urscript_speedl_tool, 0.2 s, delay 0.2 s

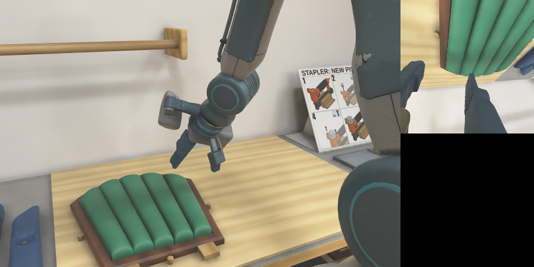R -50 312 694, -44 77 47, -89 -32 -31, 80. Base. Camera 446, 0 34 94, 100 0 0

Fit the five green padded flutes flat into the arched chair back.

speedl(in_tool([-0.022, 0.013, -0.032, 0.00, 0.00, 0.00]), a=5)
rq_move(28)
set_base([0.000, 0.000, 0.00])
